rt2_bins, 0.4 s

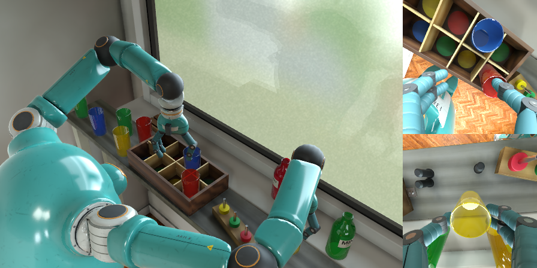R 453 -426 1043, -1 -1 -100, -5 100 -1, 49, tips 0 -33 145, 12 33 147, -12 33 147. L 348 -47 1105, 0 0 -100, 55 -84 0, 69, tips 0 44 146, 12 -43 147, -12 -43 147. Base. Camera -138 -776 1868, 49 61 -62, 77 -64 -1

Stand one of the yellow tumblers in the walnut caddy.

0 125 139 181 128 128 137 187 128 128 128 128 127 127 128 127 127 121 219 125 128 128 128 113 128 128 128 128 128 128 128 128 128 128 128 128
